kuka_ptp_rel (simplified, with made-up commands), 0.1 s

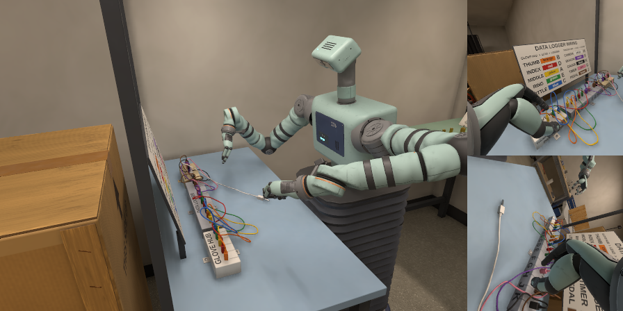R joints 26 34 11 120 108 -121 -12, 457 -256 971, 37 -5 -93, 20 98 3, 16, tips 13 20 104, 12 60 106, 5 37 62. L joints 60 106 -63 125 147 -20 -2, 438 244 1057, 0 -64 -77, -94 25 -21, 16, tips 13 -19 105, 13 -60 105, 5 -36 62. Torso joints 248. Base. Camera 756 963 1535, -25 -88 -40, -95 29 -5

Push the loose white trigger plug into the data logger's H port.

R: PTP_REL {A1 0.34, A2 1.45, A3 -2.61, A4 -0.46, A5 1.03, A6 0.67, A7 7.59}
L: GRIP(16.3)
